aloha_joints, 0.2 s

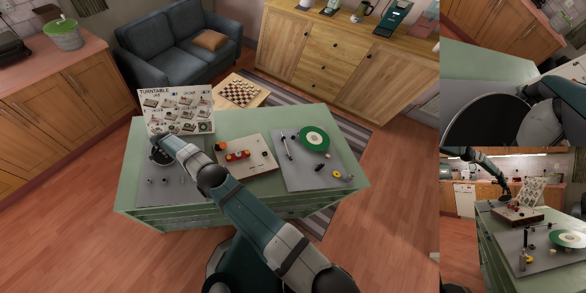R joints -74 91 29 23 -2, 262 751 56, 2 0 -100, 25 97 0, 77, tips 16 -8 123, 21 89 126, 4 79 124. Torso joints 806. Base. Head 32 58. Camera -2 208 904, 45 28 -85, 53 -85 0
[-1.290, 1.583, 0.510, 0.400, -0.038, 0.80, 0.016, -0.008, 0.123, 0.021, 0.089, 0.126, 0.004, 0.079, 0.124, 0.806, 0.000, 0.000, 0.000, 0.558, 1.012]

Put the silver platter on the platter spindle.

[-1.290, 1.597, 0.499, 0.391, -0.039, 0.46, 0.016, 0.012, 0.128, 0.021, 0.075, 0.125, 0.004, 0.067, 0.123, 0.806, 0.000, 0.000, 0.000, 0.561, 1.012]
